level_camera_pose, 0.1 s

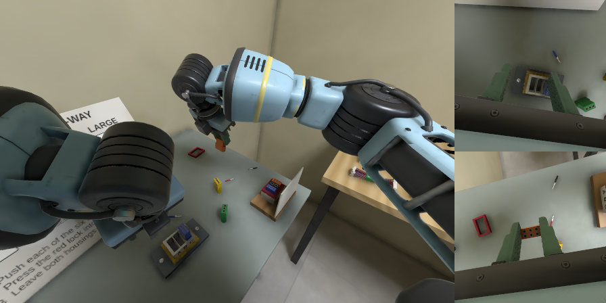R -16 261 431, 24 89 39, 76 8 -65, 27. L -153 297 180, -31 91 29, 68 0 73, 55. Base. Camera 420, 0 59 81, 100 0 0
R496565358524589539576508435027 L462574295469591529568500573055 B500500500

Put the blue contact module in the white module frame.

R496565358524589539576508435022 B502496500
